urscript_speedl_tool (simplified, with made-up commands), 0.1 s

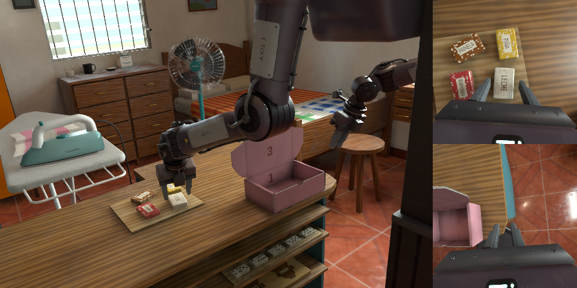R 369 441 1096, -33 93 19, 82 18 54, 24. L -168 508 960, -12 93 35, 94 0 34, 62. Base. Camera 553, -3 35 94, 100 9 0

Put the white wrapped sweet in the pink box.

right: speedl(in_tool([0.000, 0.000, 0.000, 0.00, 0.00, 0.00]), a=5)
right: rq_move(199)
left: speedl(in_tool([-0.022, -0.001, 0.051, 0.00, 0.00, 0.00]), a=5)
left: rq_move(111)
set_base([0.000, 0.000, 0.00])
